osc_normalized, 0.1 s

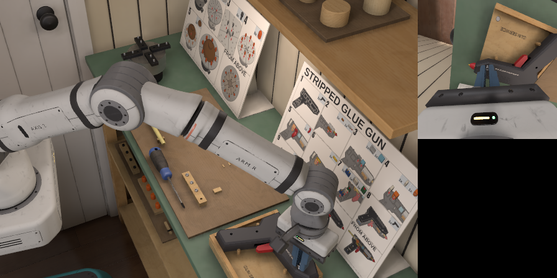R 641 -385 84, 0 0 -100, -54 84 0, 7. Base. Camera 290 -936 1035, 20 69 -69, 96 -27 0

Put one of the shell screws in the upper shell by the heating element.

[0.000, 0.001, -0.009, 0.000, 0.000, -0.160, 1.00, 0.000, 0.000, 0.000]
